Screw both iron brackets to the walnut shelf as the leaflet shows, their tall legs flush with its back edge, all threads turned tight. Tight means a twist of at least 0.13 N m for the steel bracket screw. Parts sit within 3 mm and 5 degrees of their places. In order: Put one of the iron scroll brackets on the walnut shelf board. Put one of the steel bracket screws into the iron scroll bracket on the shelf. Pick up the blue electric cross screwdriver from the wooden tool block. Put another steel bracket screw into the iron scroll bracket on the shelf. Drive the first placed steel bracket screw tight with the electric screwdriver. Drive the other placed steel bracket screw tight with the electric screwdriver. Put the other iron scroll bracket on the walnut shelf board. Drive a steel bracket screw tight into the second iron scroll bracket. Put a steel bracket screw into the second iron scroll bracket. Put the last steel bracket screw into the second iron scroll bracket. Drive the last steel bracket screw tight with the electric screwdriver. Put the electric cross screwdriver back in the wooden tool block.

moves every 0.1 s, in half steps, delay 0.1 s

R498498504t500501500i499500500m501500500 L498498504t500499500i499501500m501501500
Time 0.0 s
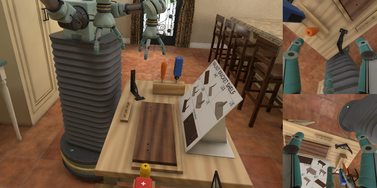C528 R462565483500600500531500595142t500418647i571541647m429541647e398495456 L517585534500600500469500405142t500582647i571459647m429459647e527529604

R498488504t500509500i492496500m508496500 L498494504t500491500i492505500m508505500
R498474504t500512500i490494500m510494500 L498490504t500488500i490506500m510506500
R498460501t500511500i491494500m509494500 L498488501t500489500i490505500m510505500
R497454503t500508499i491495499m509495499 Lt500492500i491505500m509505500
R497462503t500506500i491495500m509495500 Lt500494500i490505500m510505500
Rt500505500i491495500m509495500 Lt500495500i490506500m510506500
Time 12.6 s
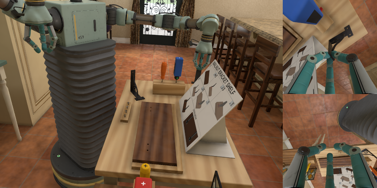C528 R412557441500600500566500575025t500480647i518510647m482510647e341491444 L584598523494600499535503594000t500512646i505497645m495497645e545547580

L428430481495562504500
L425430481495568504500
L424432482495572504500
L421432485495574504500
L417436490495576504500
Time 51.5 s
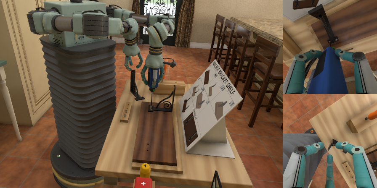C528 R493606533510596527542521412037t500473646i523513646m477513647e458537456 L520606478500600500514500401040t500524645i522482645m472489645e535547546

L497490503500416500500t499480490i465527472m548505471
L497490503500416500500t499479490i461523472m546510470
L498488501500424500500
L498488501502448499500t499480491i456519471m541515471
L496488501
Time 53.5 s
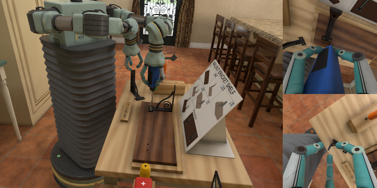C528 R493606533510596527542520412037t500473646i523513646m477513647e458536456 L519600469500600500568500427039t500523645i529486646m478484645e530547538

Li453515470m539517472
L496498501
L494502502
L493508504t501482492m539515474
L494512502
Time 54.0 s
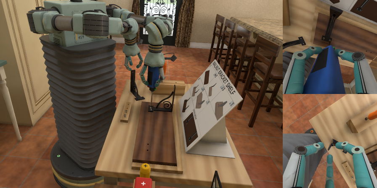C528 R493606533510596527542520412037t500473646i523513646m477513647e458536456 L518601469500600500568500427039t500523645i528485646m478485645e530548538

L497514503m539516473
L497514503m540516472
L496512501
hold
L497512500
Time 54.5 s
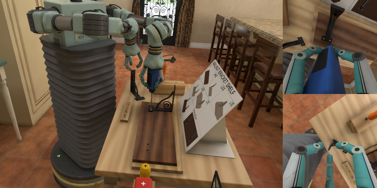C528 R493605534510596527542520412037t500473646i523513646m477513647e458536456 L518603469501600500568499427039t500524645i528485646m477485645e530549538

L499512498
L499514498t501482492i454515470m539515473
L496514498
Lt501482492m539515474
L494514499
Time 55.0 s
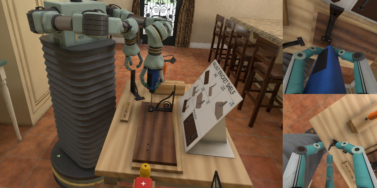C528 R493606534510596527542520412037t500473646i523513646m477513647e458536456 L518603469500600500568500427039t500523645i527484645m476485645e530549537

L497514500
L497514500
L498514501
L497514500t501483492i457518472m542512474
L497514500
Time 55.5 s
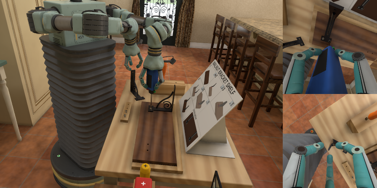C528 R493606534510596527542520412037t500473646i523513646m477513647e458536456 L518604468501600500568500427039t500523645i525482644m475487645e530550537

L497514500
L498514501
L498516501t501483492i458519472m543511473
hold
L497516500
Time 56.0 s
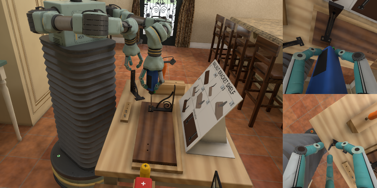C528 R493606534510596527542520412037t500473646i523513646m477513647e458536456 L518605468500600500568500427039t500523645i525482644m475486645e530550537

hold
L497516500
hold
hold
hold
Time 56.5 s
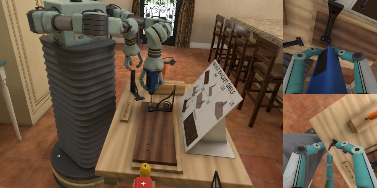C528 R493606534510596527542520412037t500473646i523513646m477513647e458536456 L518605468501600500568500427039t500523645i525483644m475486645e529550537

hold
Lt501483492i458520473m543511473
hold
L497508500
Lt501483492i460525470m545508472
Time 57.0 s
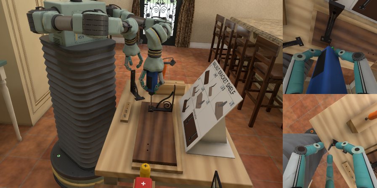C528 R493606534510596527542520412037t500473646i523513646m477513647e458536456 L518606468501600501569500428040t500523645i522477644m472490645e529551537

hold
Lt501482492i464531471m547504473
L494502499
L494496499498504501500i465532472
L497494500498484501500
L497492500498458501500t500481491i464533470m546503474
